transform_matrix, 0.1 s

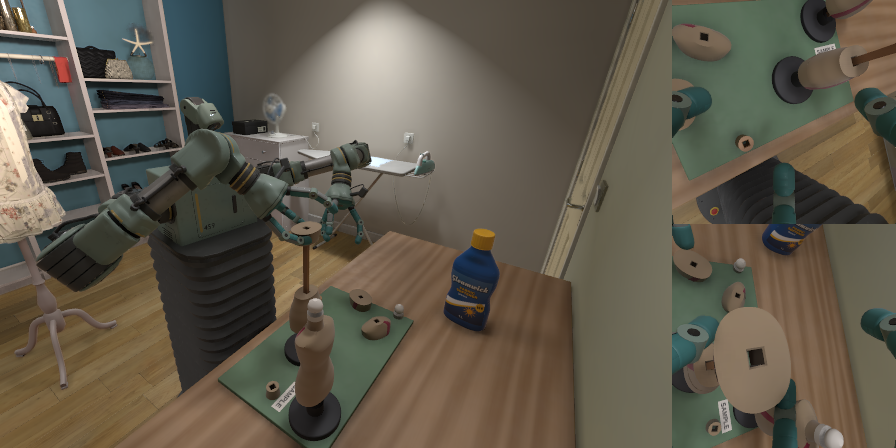R 551 -39 368, 47 57 -67, 86 -46 22, 86, tips 0 -60 146, 60 35 147, -20 13 150. L 467 144 259, 34 -51 -79, 30 -74 61, 92, tips 0 65 147, 57 -33 146, -27 -16 146. Base. Camera 990 -461 647, -60 69 -40, 75 66 3
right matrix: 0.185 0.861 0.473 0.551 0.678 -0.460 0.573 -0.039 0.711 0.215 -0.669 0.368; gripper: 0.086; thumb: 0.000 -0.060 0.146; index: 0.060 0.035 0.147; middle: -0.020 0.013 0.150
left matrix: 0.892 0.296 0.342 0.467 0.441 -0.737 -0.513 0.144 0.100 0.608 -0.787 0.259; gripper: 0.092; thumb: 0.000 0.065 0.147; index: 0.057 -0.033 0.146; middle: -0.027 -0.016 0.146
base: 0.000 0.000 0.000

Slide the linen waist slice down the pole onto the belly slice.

right matrix: 0.184 0.862 0.472 0.550 0.675 -0.460 0.576 -0.040 0.714 0.213 -0.667 0.361; gripper: 0.071; thumb: 0.000 -0.056 0.146; middle: -0.018 0.009 0.149
left matrix: 0.892 0.295 0.342 0.467 0.441 -0.737 -0.513 0.143 0.101 0.608 -0.787 0.260; gripper: 0.093; index: 0.057 -0.033 0.147; middle: -0.027 -0.016 0.147
